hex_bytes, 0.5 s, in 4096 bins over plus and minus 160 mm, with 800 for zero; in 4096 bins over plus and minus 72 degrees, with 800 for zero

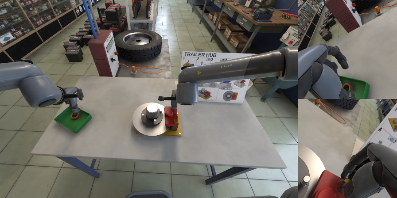R 131 509 400, -1 100 -1, 16 1 99, 9, tips 23 35 121, 24 56 122, 6 66 124, -14 43 56. L -319 443 350, 0 100 1, 29 1 -96, 29, tips 18 -16 108, 27 -78 109, 6 -44 75, -13 -40 66. Head -2 49. Camera 1481, 0 75 66, 100 0 0

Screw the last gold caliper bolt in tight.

7EC7EF82A7FE7FA4B0D117C57A281A8038738248007C38017FD7E287D80B7FF804800800800B2B800800800800800800800800800800800800800800
